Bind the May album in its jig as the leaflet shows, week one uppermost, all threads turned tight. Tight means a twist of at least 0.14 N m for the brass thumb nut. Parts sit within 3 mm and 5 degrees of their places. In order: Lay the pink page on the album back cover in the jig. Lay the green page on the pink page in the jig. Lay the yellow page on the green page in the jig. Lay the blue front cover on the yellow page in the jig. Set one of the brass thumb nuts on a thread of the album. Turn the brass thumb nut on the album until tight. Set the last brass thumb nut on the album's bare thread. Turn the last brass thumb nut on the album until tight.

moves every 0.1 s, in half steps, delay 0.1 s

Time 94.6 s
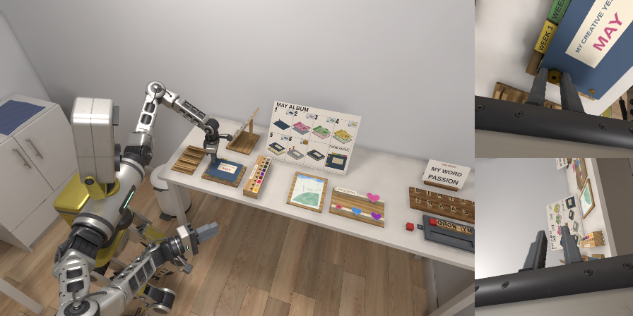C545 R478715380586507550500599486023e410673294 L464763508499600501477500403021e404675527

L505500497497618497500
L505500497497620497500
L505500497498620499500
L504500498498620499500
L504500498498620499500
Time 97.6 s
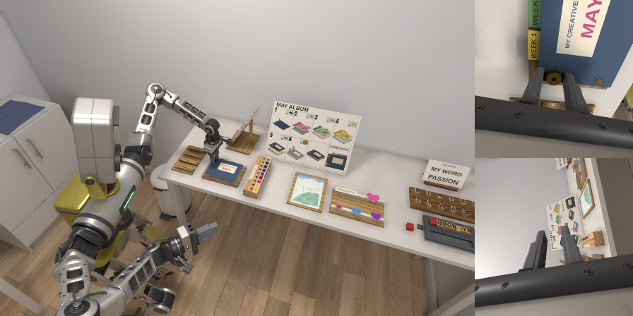C545 R478715380586507550500599486023e410673294 L465763507500600500465500406031e404675527

L500500500500384500500
L500500500500384500500
L500500500500382500500
L500500500500382500500
L500500500500384500500
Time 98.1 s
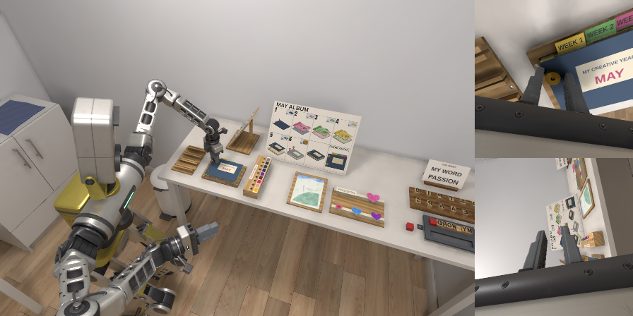C545 R478715379586507550500599486023e410673294 L465763507500600500567500426031e406670524

L500500500500384500500
L500500500500382500500
L500500500500382500500
L500500500500384500500
L500500500500392500500
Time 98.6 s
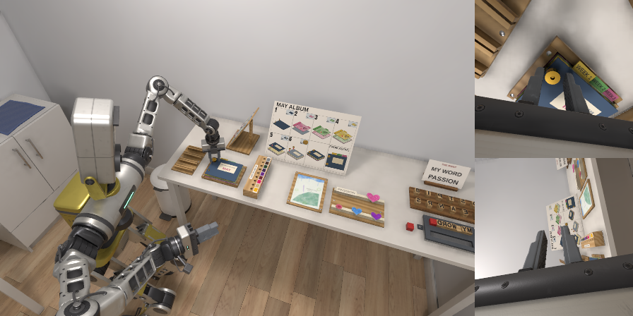C545 R478715379586507550500599486023e410673294 L465763507500600500597500525031e411662517

L500500500500430500500
hold
hold
hold
L500500500499550502470
